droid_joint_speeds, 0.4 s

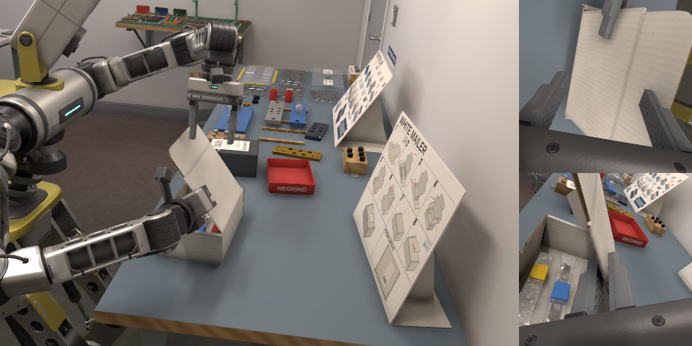R joints 40 55 -41 103 136 -53 -107, 450 -113 143, 12 98 -16, 80 0 60, 8. L joints 112 9 -84 72 114 -93 -25, 452 -45 254, -1 -24 -97, -100 4 0, 74. Torso joints 357. Base. Camera 682 -1093 677, -10 90 -43, 99 15 7

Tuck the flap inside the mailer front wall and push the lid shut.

[0.00, 0.00, 0.00, 0.00, 0.00, 0.00, 0.00, 0.95, -0.03, 0.14, -0.01, 0.50, -0.01, 0.16, 0.32, 0.33, -0.001, 0.000, 0.000, 0.000]
